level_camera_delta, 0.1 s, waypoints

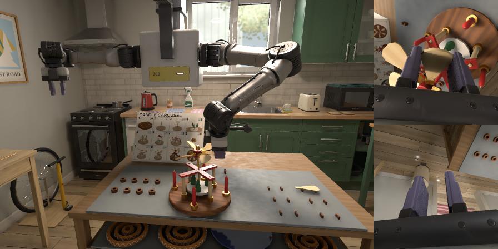R -560 72 946, 0 100 -1, 95 0 31, 28. L 119 282 763, 12 87 48, -10 50 -86, 41. Base. Camera 1360, 0 23 97, 100 1 0

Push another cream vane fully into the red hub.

R500500500 L504501499499500499490 B500500500
